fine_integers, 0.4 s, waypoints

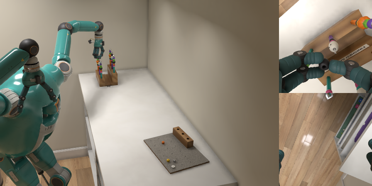R 278 -284 1166, -1 0 -100, 47 88 0, 126, tips 0 -75 146, 12 74 147, -12 74 147. L 76 768 989, -2 -2 -100, 11 99 -2, 5, tips 0 12 130, 12 -11 130, -12 -9 131. Base. Camera 1033 -1277 1772, -27 86 -43, 95 30 0
27832,-28403,116616,-7616,-30410,17,12610,0,-7489,14558,1151,7365,14673,-1152,7365,14673,7608,76803,98921,-1718,-31205,316,503,0,1241,12961,1151,-1074,13025,-1152,-870,13074,0,0,0

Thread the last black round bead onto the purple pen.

27831,-28404,116614,-7614,-30410,18,12610,0,-7487,14560,1152,7360,14675,-1151,7360,14675,7098,78574,98572,-1757,-31744,-288,126,0,982,12817,1151,-831,12897,-1151,-688,12937,1,-2,0
